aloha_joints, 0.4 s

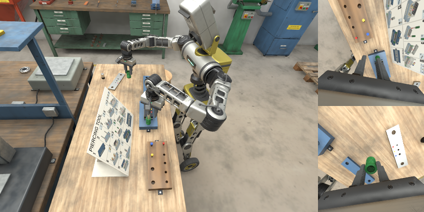R joints 63 54 -54 102 77 -105 -4, 445 -286 162, 0 0 -100, 70 -71 0, 31. L joints 101 52 -89 108 99 -97 101, 419 219 244, 0 1 -100, 70 -71 0, 29. Torso joints 481. Base. Camera 608 769 921, -26 -64 -73, -95 32 5
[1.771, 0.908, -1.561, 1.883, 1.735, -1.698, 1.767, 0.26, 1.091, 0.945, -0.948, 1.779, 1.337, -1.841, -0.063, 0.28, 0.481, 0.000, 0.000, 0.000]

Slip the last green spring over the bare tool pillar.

[1.770, 0.909, -1.561, 1.884, 1.734, -1.696, 1.767, 0.26, 1.275, 0.820, -1.171, 1.937, 1.446, -1.807, 0.140, 0.00, 0.482, 0.000, 0.000, 0.000]
